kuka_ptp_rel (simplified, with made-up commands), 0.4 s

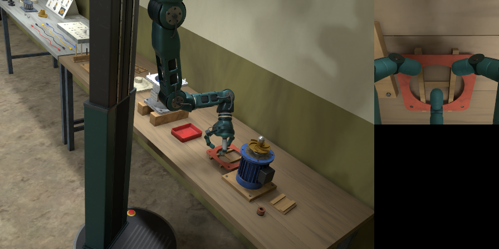R joints -50 5 85 -38 -104 -73, 325 187 69, 0 0 -100, -47 88 0, 44, tips 0 -31 137, 26 15 136, -26 15 136. Torso joints 797. Base. Camera 548 -1179 986, -24 83 -51, 93 35 13

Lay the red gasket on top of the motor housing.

PTP_REL {A1 -0.01, A2 1.28, A3 -9.42, A4 0.89, A5 6.46, A6 5.04}
GRIP(44.1)
